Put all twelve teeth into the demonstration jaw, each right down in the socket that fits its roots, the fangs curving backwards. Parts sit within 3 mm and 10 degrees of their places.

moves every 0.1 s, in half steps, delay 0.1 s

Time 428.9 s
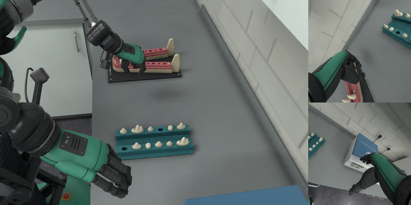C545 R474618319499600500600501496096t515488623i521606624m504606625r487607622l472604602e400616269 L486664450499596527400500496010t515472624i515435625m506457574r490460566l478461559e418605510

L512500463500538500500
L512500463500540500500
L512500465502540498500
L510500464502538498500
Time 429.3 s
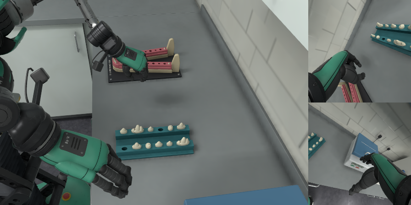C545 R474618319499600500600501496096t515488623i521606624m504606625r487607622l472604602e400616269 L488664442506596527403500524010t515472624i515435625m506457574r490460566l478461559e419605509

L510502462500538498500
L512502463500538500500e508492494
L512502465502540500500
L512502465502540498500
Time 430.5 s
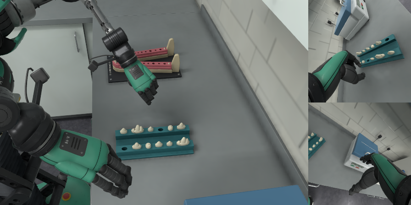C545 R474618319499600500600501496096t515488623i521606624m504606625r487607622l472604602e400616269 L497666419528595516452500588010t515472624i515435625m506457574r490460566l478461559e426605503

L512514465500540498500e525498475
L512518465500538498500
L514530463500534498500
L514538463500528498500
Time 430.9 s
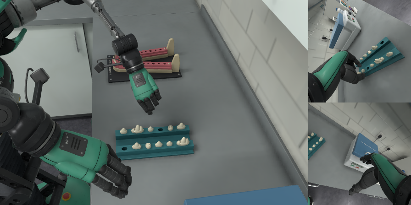C545 R474618319499600500600501496096t515488623i521606624m504606625r487607622l472604602e400616269 L499670412533594508477500597010t515472624i515435625m506457574r490460566l478461559e431605499

L509542472500518500500
L505534486
L500520496
hold
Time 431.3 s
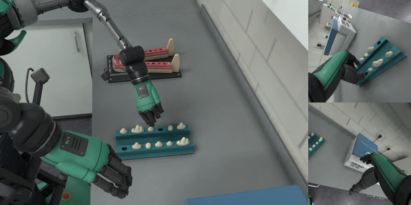C545 R474618319499600500600501496096t515488623i521606624m504606625r487607622l472604602e400616269 L501677407533594504488500599010t515472624i515435625m506457574r490460566l478461559e436610494

hold
hold
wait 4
L500508500
L500516500500502498500
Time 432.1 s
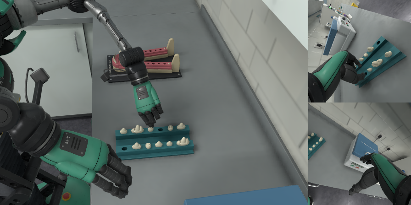C545 R474618319499600500600501496096t515488623i521606624m504606625r487607622l472604602e400616269 L501678407533594504488500599010t515472624i515435625m506457574r490460566l478461559e436610494

L498528500
L500532500
L500536500
L500530500
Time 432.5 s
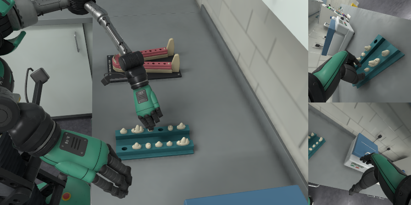C545 R474618319499600500600501496096t515488623i521606624m504606625r487607622l472604602e400616269 L501683407534594504489500599010t515472624i515435625m506457574r490460566l478461559e436612493

L500522500
L500514500
L500506500e502496496
hold
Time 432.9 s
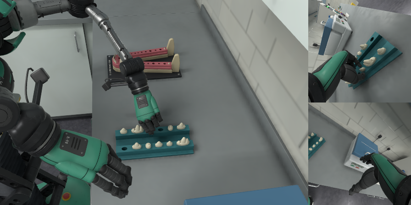C545 R474618319499600500600501496096t515488623i521606624m504606625r487607622l472604602e400616269 L501688407534594504489500599010t515472624i515435625m506457574r490460566l478461559e437614492

hold
hold
Lt500497500i500502500
Lt499495500i500504500
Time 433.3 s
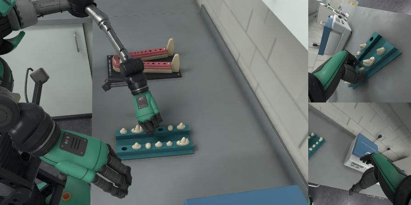C545 R474618319499600500600501496096t515488623i521606624m504606625r487607622l472604602e400616269 L501688407534594504489500599010t515471624i515435625m506457574r490460566l478461559e437614492

hold
Lt500495500i501504500
Lt500495500i500504500
Lt500495500i500504500
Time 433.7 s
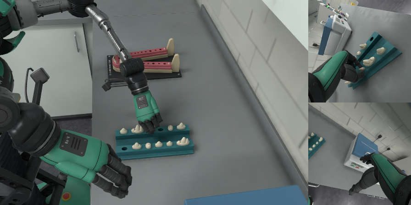C545 R474618319499600500600501496096t515488623i521606624m504606625r487607622l472604602e400616269 L501688407534594504489500599002t515466625i516440625m506457574r490460566l478461559e437614492

Lt500499500i500501500
Lt501495498i501504498m500500499r500500499
Lt501494498i501505498m500500497r500500497l501500498
L498488500t501493498i501506498
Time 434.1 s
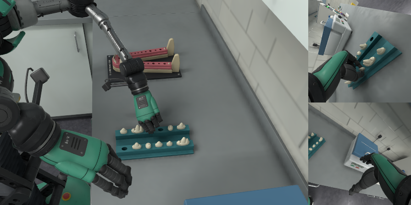C545 R474618319499600500600501496096t515488623i521606624m504606625r487607622l472604602e400616269 L501688407534594504489500599000t515464624i516441625m506457574r490460565l478461559e437614492

L498474500m500500497r500500497l501500497
L498452506m500500497r500500497
L495438516m500500497l500500498
L490436546500502500500
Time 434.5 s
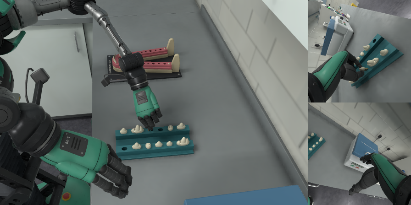C545 R474618319499600500600501496096t515488623i521606624m504606625r487607622l472604602e400616269 L501682407534594504489500599000t515464624i516441625m506456570r490460561l479461556e436612493

L482448575m500500497r500499498l500499499
L477464597500504502500e435490563
L475476607502504502500e429494561
L475486609502504502500e427502554
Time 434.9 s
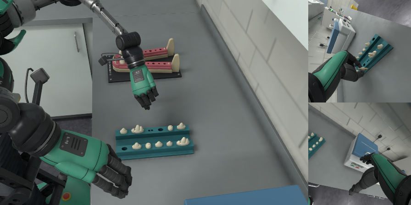C545 R474618319499600500600501496096t515488623i521606624m504606625r487607622l472604602e400616269 L497672423534594503491500600000t515464624i516441625m506456567r491459560l479460554e426609504

L474490611500504502500e421508550
L474494611500506502500e424506542
L474498613
L474502611502504500500
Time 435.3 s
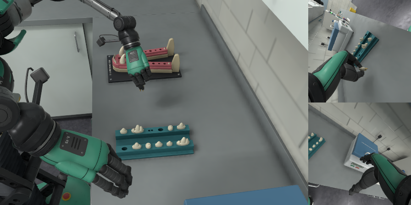C545 R474618319499600500600501496096t515488623i521606624m504606625r487607622l472604602e400616269 L492670445534594502494500600000t515464624i516441625m506456567r491459559l479460554e410610514

L474502611502506500500
L475504609500506502500
L475502609500504502500
L475506609502504502500
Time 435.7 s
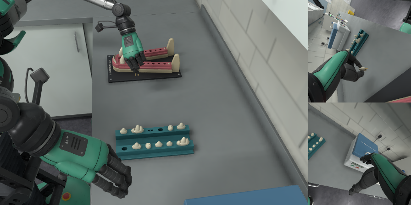C545 R474618319499600500600501496096t515488623i521606624m504606625r487607622l472604602e400616269 L486670471534594501497500600000t515464624i516441625m506456567r491459559l479460554e394611520

L477508607502504502500
L477514597500504502500
L482518581
L487520555
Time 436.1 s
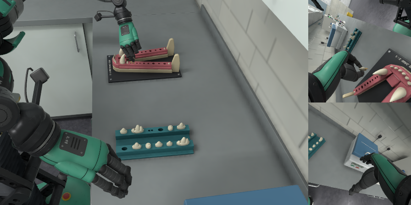C545 R474618319499600500600501496096t515488623i521606624m504606625r487607622l472604602e400616269 L481672489534594500500500600000t515464624i516441625m506456567r491459559l479460554e388611521

L492520532
L497514514
L500504504502500500500
hold
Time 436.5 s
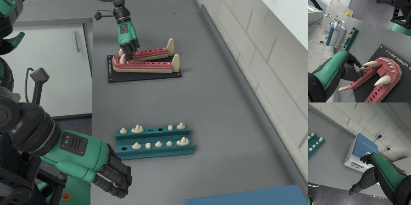C545 R474618319499600500600501496096t515488623i521606624m504606625r487607622l472604602e400616269 L480676495533594500500500600000t515464624i516441625m506456567r491459559l479460554e387612521

hold
hold
L500500500
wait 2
L502504502498500498500
L504508504
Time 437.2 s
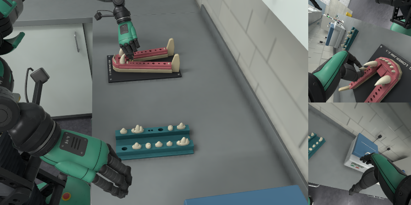C545 R474618319499600500600501496096t515488623i521606624m504606625r487607622l472604602e400616269 L480676495533594501500499600000t515464624i516441625m506456567r491459559l479460554e387612521

L502510504
L500510502
L500510500
L500510500
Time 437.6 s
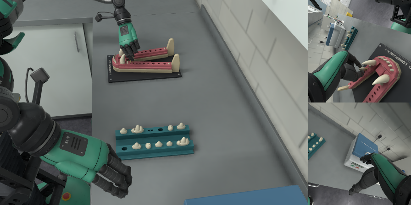C545 R474618319499600500600501496096t515488623i521606624m504606625r487607622l472604602e400616269 L480678496534594500500500600000t515464624i516441625m506456567r491459559l479460554e387612521

hold
hold
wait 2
L500506500
L500514500
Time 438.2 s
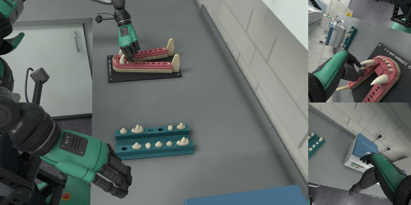C545 R474618319499600500600501496096t515488623i521606624m504606625r487607622l472604602e400616269 L480679496534594500500500600000t515464624i516441625m506456567r491459559l479460554e387612521

L500518500
L500516500
hold
hold
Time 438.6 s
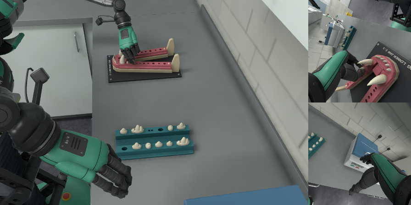C545 R474618319499600500600501496096t515488623i521606624m504606625r487607622l472604602e400616269 L480682496534594500500500600000t515463624i516441625m506456567r491459559l479460554e388612521

hold
L500502500t500497499i500503499
Lt501500500i500501500
Lt500501500i500499500
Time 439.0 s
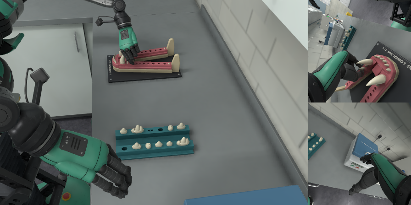C545 R474618319499600500600501496096t515488623i521606624m504606625r487607622l472604602e400616269 L480682496534594500500500600000t515464624i516441625m506456567r491459559l479460554e388612521

Lt500501500i500498500
Lt500502500i500497500
L500498498t500502499i500496500
L500490496t500504500i500494501
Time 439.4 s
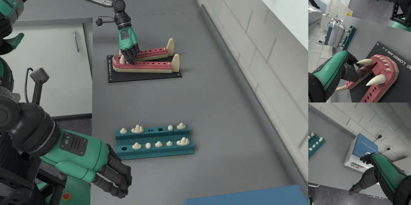C545 R474618319499600500600501496096t515488623i521606624m504606625r487607622l472604602e400616269 L481682496534594500500500600003t515466625i516440625m506456566r491459559l479460554e388612521

L502476492t500505500i499496500m500500502r500500502l500500501
L509460472i499499500m500501503r500501503l500501502
L519450447t500502500m500502504r500502503l500501504
L526452421500498500500m500501504r500501503l500501504
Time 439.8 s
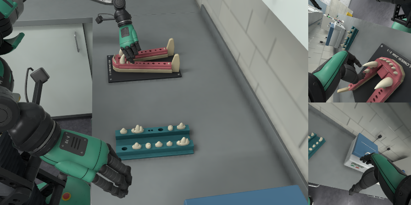C545 R474618319499600500600501496096t515488623i521606624m504606625r487607622l472604602e400616269 L482677492534594500500500600010t515471624i515435625m507457569r491460562l479461556e388612521

L533462404500496500500m500500502l500500502
L535474396m500500502l500500501
L537482394500496500500m500499502r499499501e555494489
L535488394r499499502e561490483
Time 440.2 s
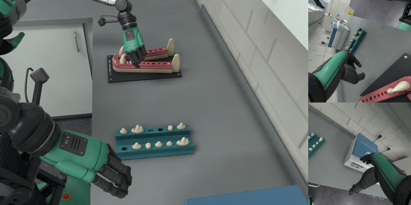C545 R474618319499600500600501496096t515488623i521606624m504606625r487607622l472604602e400616269 L489670472534594501498500600009t515471624i515435625m507458572r491461564l478461559e395612519

L537490392498496498500e563488479
L535496392498496498500m500499501r500500501l501500501
L535496392500496498500i500499500
L535498392500496500500
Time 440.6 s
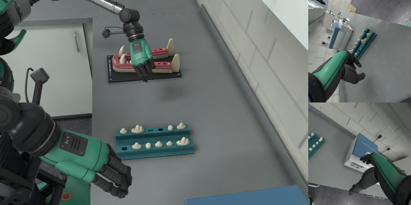C545 R474618319499600500600501496096t515488623i521606624m504606625r487607622l472604602e400616269 L496668450534594502495500600010t515471624i515436625m507457573r490460566l479461560e408610515

L537498392
L535500392498496500500e573488448
L537502392498496498500i500501500
L537504392500496498500
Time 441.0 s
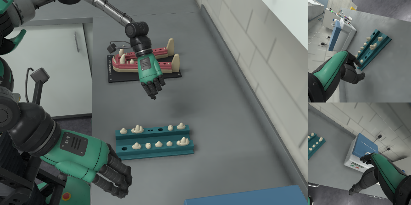C545 R474618319499600500600501496096t515488623i521606624m504606625r487607622l472604602e400616269 L504668428533594502493500600011t515471624i515435625m507457574r490460566l479461560e424608505

L535510394500496498500
L535510394500496498500e562496423
L535516396500496498500e556496419
L533524408500496500500e548506420
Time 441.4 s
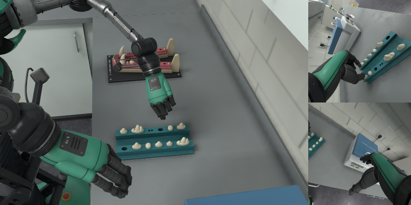C545 R474618319499600500600501496096t515488623i521606624m504606625r487607622l472604602e400616269 L511671406534594504490500600010t515471624i515435625m507457574r490460566l479461560e438607491

L528528423e538512428
L518530453
L509528476
L502520494
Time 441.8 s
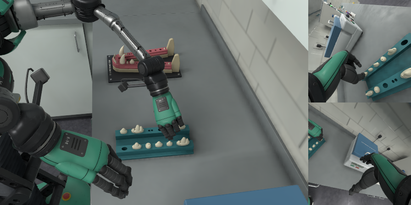C545 R474618319499600500600501496096t515488623i521606624m504606625r487607622l472604602e400616269 L516676392533594504489500599010t515471624i515435625m507457574r490460566l479461560e446609476

hold
hold
hold
hold
hold
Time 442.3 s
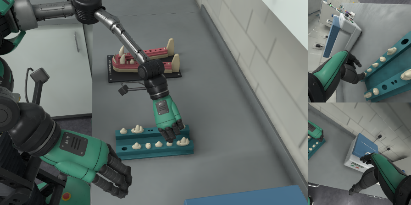C545 R474618319499600500600501496096t515488623i521606624m504606625r487607622l472604602e400616269 L516678391534594504489500599010t515471624i515435625m507457574r490460566l479461560e447610475

hold
L502506502
L502516502
L502528502
L502534500
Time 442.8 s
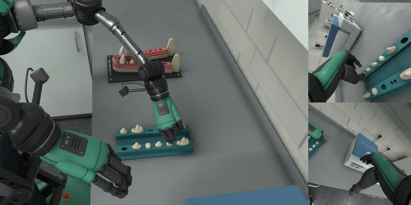C545 R474618319499600500600501496096t515488623i521606624m504606625r487607622l472604602e400616269 L517680392534594504489500599010t515471624i515435625m507457574r490460566l479461560e447611475

L500534500
L500530500
L500522500
L500514500
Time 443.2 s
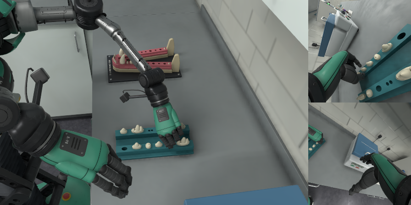C545 R474618319499600500600501496096t515488623i521606624m504606625r487607622l472604602e400616269 L517687392534594504489500599010t515471624i515435625m507457574r490460566l479461560e447615474

L500506500
hold
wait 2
Lt500495500i500504500
hold
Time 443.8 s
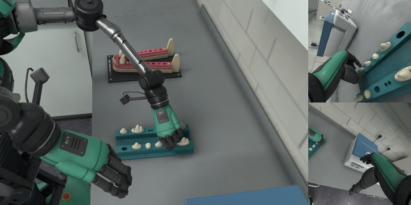C545 R474618319499600500600501496096t515488623i521606624m504606625r487607622l472604602e400616269 L517688392534594504489500599010t515471624i515435625m507457574r490460566l479461560e447616473

Lt500495500i500504500
Lt500495500i501504500
Lt500496500i501504500
Lt500495500i501504500
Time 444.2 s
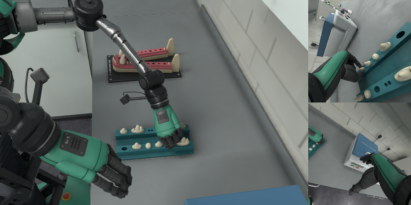C545 R474618319499600500600501496096t515488623i521606624m504606625r487607622l472604602e400616269 L517688392534594504489500599002t515465625i516440625m507457574r490460566l479461560e447616473

Lt500497499i500503499l500500499
Lt500494498i500505498m500500497r500500497l500500498
L498494502l500500497
L498482500t501493498i501507498m500500497r500500497e498484506
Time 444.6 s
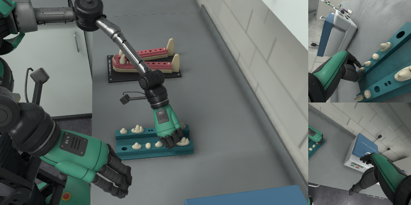C545 R474618319499600500600501496096t515488623i521606624m504606625r487607622l472604602e400616269 L517688392534594504489500599000t515464625i516441625m507456572r490460564l479461558e447616473

L498462504m500500497r500500497l501500497e498476510
L498442508m500500497e493466518
L491434530500498500500
L479440561m500500497r500499498l500499499
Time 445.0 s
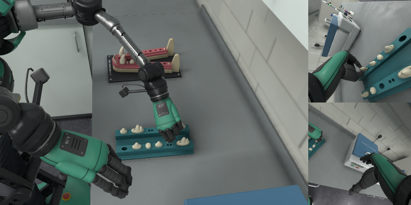C545 R474618319499600500600501496096t515488623i521606624m504606625r487607622l472604602e400616269 L516679393534594504489500599000t515464625i516441625m507456569r490460561l479461555e447612475

L472452589500496500500
L467466602500496500500e448482584
L467476606500496500500e440490583
L465484608500496500500e434496579
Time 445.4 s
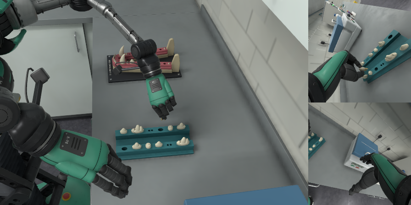C545 R474618319499600500600501496096t515488623i521606624m504606625r487607622l472604602e400616269 L511670411535594505486500599000t515464625i516442625m507456566r490459560l479460554e438607490

L465492608500496502500e430504573
L467492608500496502500e427504566
L464498610500496502500e423508560
L462500610502496502500
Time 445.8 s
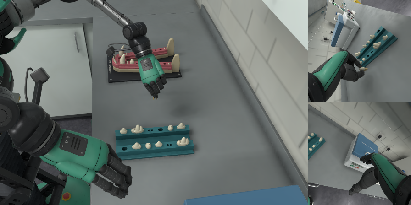C545 R474618319499600500600501496096t515488623i521606624m504606625r487607622l472604602e400616269 L503668433534594505483501598000t515464625i516442625m507456566r490459560l479460554e424606505

L467494608502496500500
L465500608500496500500
L467500608500494502500
L467502608
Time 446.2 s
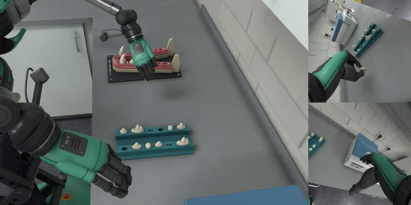C545 R474618319499600500600501496096t515488623i521606624m504606625r487607622l472604602e400616269 L496668455534594506480501598000t515464625i516442625m507456566r490459560l479460554e407609515

L465504608502496502500
L465502608500496500500
L467504608500494500500
L467506608
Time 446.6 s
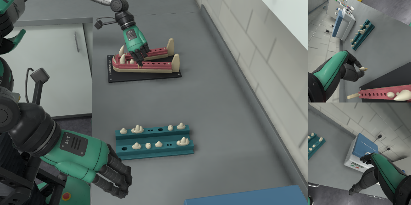C545 R474618319499600500600501496096t515488623i521606624m504606625r487607622l472604602e400616269 L489668477534594507477501597000t515464625i516442625m507456566r490459560l479460554e392611520

L467508606500496500500e450508504
L467512606500496500500e456510502
L469518601500496502500e464510500
L474518589502496502500e476504499
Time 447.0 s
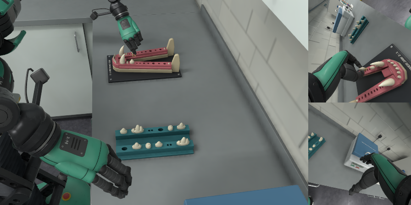C545 R474618319499600500600501496096t515488623i521606624m504606625r487607622l472604602e400616269 L482671500534594508474501596000t515464625i516442625m507456566r490459560l479460554e381612521

L479524567e486502497
L486524541500498500500e494502500
L493520522
hold
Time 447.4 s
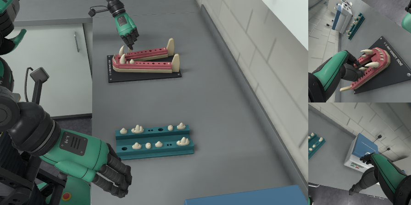C545 R474618319499600500600501496096t515488623i521606624m504606625r487607622l472604602e400616269 L478675512533594509472501596000t515464625i516442625m507456566r490459560l479460554e378613521

hold
L500500498
hold
hold
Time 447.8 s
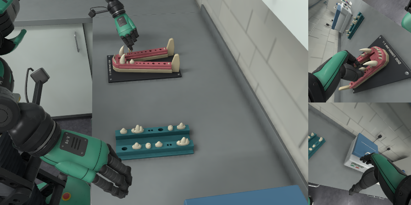C545 R474618319499600500600501496096t515488623i521606624m504606625r487607622l472604602e400616269 L478676512533594509472501596000t515464625i516442625m507456566r490459560l479460554e378613521

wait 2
L502504500
L502506502
L500508502
L500510500
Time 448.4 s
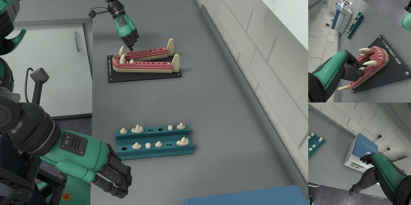C545 R474618319499600500600501496096t515488623i521606624m504606625r487607622l472604602e400616269 L478677512533594509472501596000t515464625i516442625m507456566r490459560l479460554e378613521

L500510500
L500510500
hold
hold
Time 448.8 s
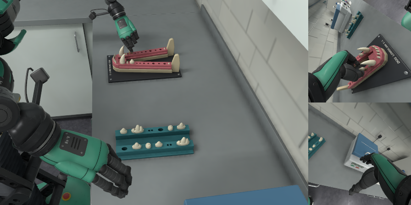C545 R474618319499600500600501496096t515488623i521606624m504606625r487607622l472604602e400616269 L478679512533594509472501596000t515464625i516442625m507456566r490459560l479460554e379613521

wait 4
L500498498
hold
hold
hold
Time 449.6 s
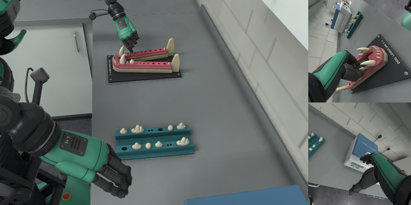C545 R474618319499600500600501496096t515488623i521606624m504606625r487607622l472604602e400616269 L478679512533594509472501596000t515464625i516442625m507456566r490459560l479460554e379613521

L500508502
L500514502
L500518500
L500514498
L500508498
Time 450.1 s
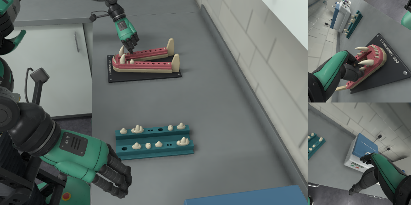C545 R474618319499600500600501496096t515488623i521606624m504606625r487607622l472604602e400616269 L478681512533594509472501596000t515464625i516442625m507456566r490459560l479460554e379613521

L500502500
hold
L500500500
Lt501495499i501505499r500499499l500500499
